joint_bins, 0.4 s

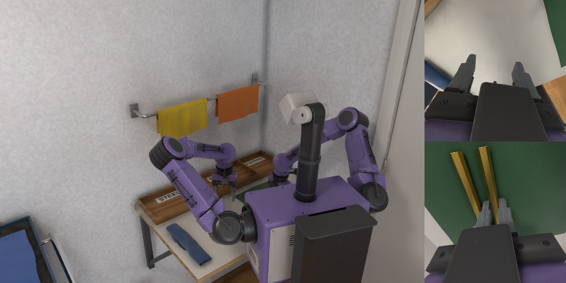R joints 134 16 32 110 -44 -46 -39, 474 -114 18, 10 3 -99, 94 33 10, 14. L joints 140 32 43 115 -35 -74 52, 442 140 111, 1 0 -100, -42 -91 -1, 65. Torso joints 678. Base. Camera -752 485 1001, 87 -22 -45, -26 -97 -3

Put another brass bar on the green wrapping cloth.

128 128 128 128 128 128 128 66 128 128 128 128 128 128 128 175 128 128 128 128
